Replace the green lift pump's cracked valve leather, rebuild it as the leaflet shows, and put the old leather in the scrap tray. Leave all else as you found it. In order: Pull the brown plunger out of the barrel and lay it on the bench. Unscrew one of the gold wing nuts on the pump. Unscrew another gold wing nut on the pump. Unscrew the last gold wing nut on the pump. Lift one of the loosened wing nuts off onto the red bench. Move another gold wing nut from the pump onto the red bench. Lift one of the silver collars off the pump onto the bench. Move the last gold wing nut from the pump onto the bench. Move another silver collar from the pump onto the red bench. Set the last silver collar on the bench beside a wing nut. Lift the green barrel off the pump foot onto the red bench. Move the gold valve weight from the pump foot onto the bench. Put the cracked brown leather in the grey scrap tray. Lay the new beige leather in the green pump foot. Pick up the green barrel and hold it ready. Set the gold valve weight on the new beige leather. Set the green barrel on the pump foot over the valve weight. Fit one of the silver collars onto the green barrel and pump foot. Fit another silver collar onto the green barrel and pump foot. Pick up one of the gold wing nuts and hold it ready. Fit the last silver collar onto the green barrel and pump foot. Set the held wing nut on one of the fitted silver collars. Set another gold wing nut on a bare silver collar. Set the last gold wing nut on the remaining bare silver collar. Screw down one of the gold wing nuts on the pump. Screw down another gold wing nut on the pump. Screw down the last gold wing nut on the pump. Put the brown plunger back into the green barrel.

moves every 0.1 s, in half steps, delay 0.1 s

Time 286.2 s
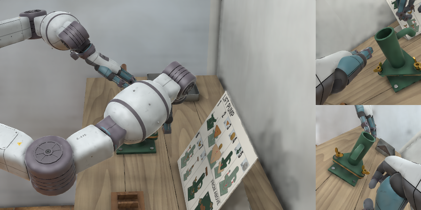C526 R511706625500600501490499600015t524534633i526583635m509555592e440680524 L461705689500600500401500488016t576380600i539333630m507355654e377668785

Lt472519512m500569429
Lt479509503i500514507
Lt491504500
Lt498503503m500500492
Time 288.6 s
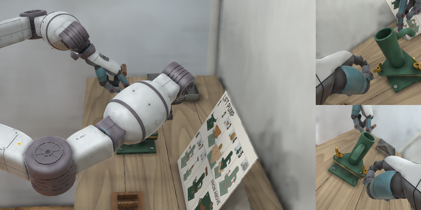C526 R510707627500600501490499600000t545596617i540636650m507550580e439681524 L461705688500600500401500488000t544404617i540364650m507450580e378669784

R475538523 L495528460
R480542517 L495534469
R488540512 L496538485
R492526507499500502500 L497534501e495508502
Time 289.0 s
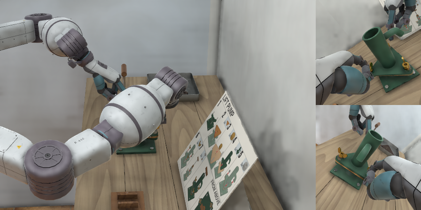C526 R506715631500600500491500600000t544596617i540636650m507550580e438685524 L460711681500600500401500488000t544404617i540364650m507450580e383672781

R492514507 L496528507
R490506511500500500500 L497518510
R488502516 L498510508500502500500
R491500522 L500504513
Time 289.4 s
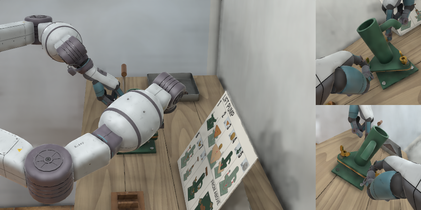C526 R504718633500600500490500600000t544596617i540636650m507550580e438686524 L459716683500600500401500489000t544404617i540364650m507450580e381673783

R496500527 L499502520
R504500533 L505500525
R513500533e514492529 L514500527
R528502529i500502499e516490535 L522500522
